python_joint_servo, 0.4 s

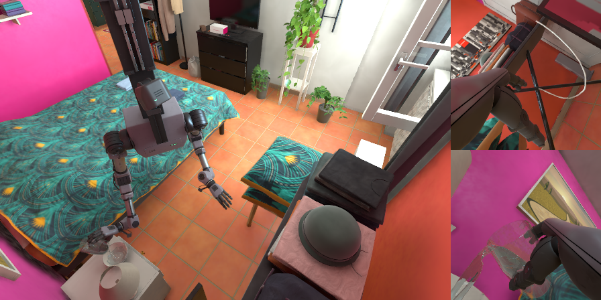R joints -14 11 57 69 85 -35, 229 -549 150, 38 -88 -29, 10 -28 96, 87, tips 14 -5 124, 25 101 126, 5 95 126, -15 93 122, -38 93 108. L joints -39 3 102 -127 -22 115, 332 255 233, 58 39 -71, -78 5 -62, 96, tips 15 12 123, 26 -105 124, 5 -106 125, -16 -106 122, -40 -102 103. Torso joints 308. Base. Camera 1028 -32 1531, -63 27 -73, 41 91 -1
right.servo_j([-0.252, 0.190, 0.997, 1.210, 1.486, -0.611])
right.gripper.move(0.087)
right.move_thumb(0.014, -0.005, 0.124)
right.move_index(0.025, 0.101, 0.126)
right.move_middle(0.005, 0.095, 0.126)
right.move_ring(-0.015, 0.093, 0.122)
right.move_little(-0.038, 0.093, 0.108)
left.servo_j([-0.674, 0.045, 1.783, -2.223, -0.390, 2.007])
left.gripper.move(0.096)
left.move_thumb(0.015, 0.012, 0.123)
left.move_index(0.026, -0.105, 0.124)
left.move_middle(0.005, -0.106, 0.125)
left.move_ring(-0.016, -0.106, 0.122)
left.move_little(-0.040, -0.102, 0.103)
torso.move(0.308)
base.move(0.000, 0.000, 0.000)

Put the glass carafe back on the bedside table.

right.servo_j([-0.362, 0.230, 1.249, 1.419, 1.389, -0.552])
right.gripper.move(0.072)
right.move_thumb(0.019, 0.048, 0.118)
right.move_index(0.027, 0.084, 0.129)
right.move_middle(0.003, 0.077, 0.125)
right.move_ring(-0.015, 0.095, 0.122)
left.servo_j([-0.673, 0.044, 1.783, -2.224, -0.389, 2.007])
